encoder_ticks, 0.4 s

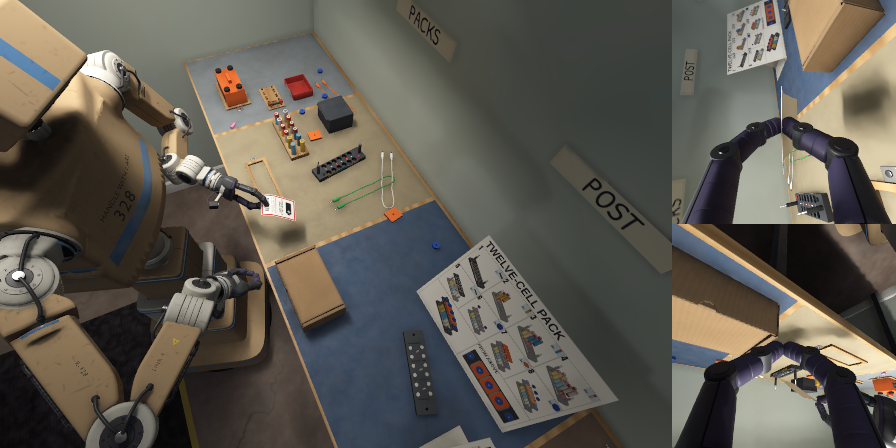R joints 62 57 -81 133 -49 -28 2, 337 -158 985, 34 50 -80, -83 56 0, 0, tips 0 -8 145, 0 6 146. L joints 12 26 -81 125 58 -35 7, 374 55 1014, 86 -42 -28, -31 0 -95, 0, tips 0 4 145, 0 -7 146. Torso joints 602. Base. Camera 502 -524 1869, 8 50 -86, 99 -11 3
2758,2695,1128,3564,1486,1727,2071,0,0,-8,145,0,6,146,2188,2340,1123,3465,2705,1649,2126,0,0,4,145,0,-7,146,602,0,0,2048

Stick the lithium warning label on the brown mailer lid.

2758,2695,1128,3564,1487,1727,2071,0,0,-6,145,0,1,145,2188,2345,1123,3465,2703,1651,2133,0,0,-11,137,0,16,134,602,0,0,2048
